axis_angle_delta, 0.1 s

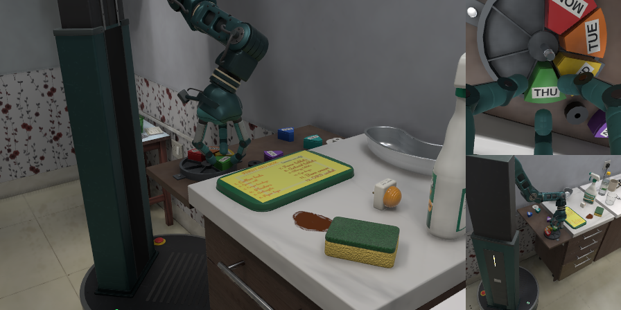R 293 -303 9, -2 15 -99, 77 63 8, 35, tips 0 -26 152, 21 12 153, -24 14 152. Base. Camera 510 -1242 391, -19 91 -37, 98 19 -4

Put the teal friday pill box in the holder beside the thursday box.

position: 0.0 0.0 0.0; gripper: 5.4; thumb: 0.0 -0.9 0.0; index: 0.9 0.5 0.0; middle: -0.8 0.4 0.0
base: 0.0 0.0 0.0
